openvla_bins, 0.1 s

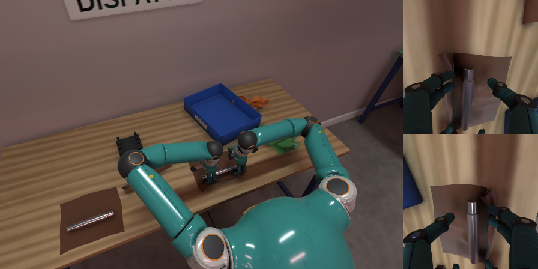R 150 140 1150, -11 50 86, 37 82 -43, 59, tips 0 -39 145, 12 37 146, -12 38 147. L 18 175 1113, -11 50 86, -38 -82 43, 60, tips 0 39 146, 12 -38 146, -12 -38 146. Base. Camera 977, 1 -69 -72

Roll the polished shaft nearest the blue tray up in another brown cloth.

128 126 130 130 128 128 121 128 128 128 128 128 128 128 128 128 127 126 129 130 128 128 121 128 128 128 128 128 128 128 128 128 128 128 128
